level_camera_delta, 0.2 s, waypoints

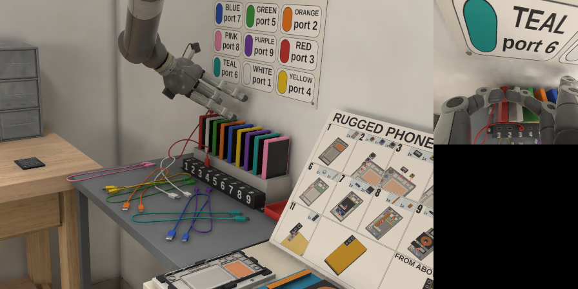R 4 283 1341, 69 61 40, 56 -10 -82, 0, tips 0 -15 156, 30 113 167, 0 8 158, -30 116 164. Base. Camera 473, 1 29 96, 100 -4 0

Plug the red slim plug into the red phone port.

R499509498500500500500t500502500i500498501m500498500r500494505 B500500500
